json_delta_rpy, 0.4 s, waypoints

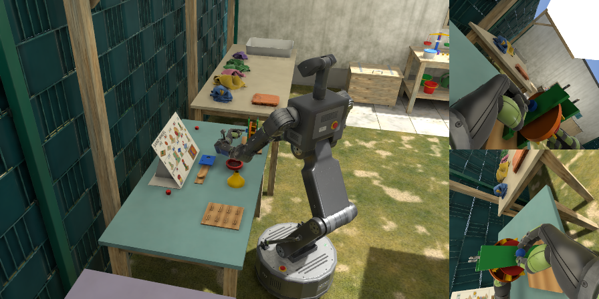R 457 -22 115, 65 76 1, 66 -56 -49, 15, tips 15 30 124, 24 60 126, 6 59 125, -10 42 57, -22 41 52. L 536 78 111, -24 -97 4, -97 24 -6, 0, tips 21 -44 80, 17 -48 125, 6 -44 74, -10 -40 66, -23 -39 60. Base. Camera -1195 1392 1282, 71 -48 -52, -55 -84 2

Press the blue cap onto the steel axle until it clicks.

{"right": {"position": {"x": 2.2, "y": 3.3, "z": 0.0}, "rotation": {"roll": 0.7, "pitch": -0.7, "yaw": -1.5}, "grip": 0.01, "thumb": {"thumb_x": 1.3, "thumb_y": 7.7, "thumb_z": -1.7}, "index": {"index_x": -1.3, "index_y": -4.2, "index_z": -1.1}, "middle": {"middle_x": -0.2, "middle_y": -2.4, "middle_z": -1.1}, "ring": {"ring_x": -0.1, "ring_y": 0.2, "ring_z": 0.1}, "little": {"little_x": 0.4, "little_y": 0.0, "little_z": 0.0}}, "left": {"position": {"x": -2.2, "y": -3.3, "z": 0.0}, "rotation": {"roll": 0.3, "pitch": 0.2, "yaw": 0.4}, "thumb": {"thumb_x": 0.0, "thumb_y": -0.1, "thumb_z": -0.1}, "index": {"index_x": -0.5, "index_y": -0.8, "index_z": -0.2}, "middle": {"middle_x": -0.3, "middle_y": 0.3, "middle_z": -0.5}, "ring": {"ring_x": 0.7, "ring_y": -0.4, "ring_z": 0.6}, "little": {"little_x": 0.2, "little_y": -0.1, "little_z": 0.6}}, "base": {"forward": 0.1, "left": 0.0, "turn_left": 0.0}}
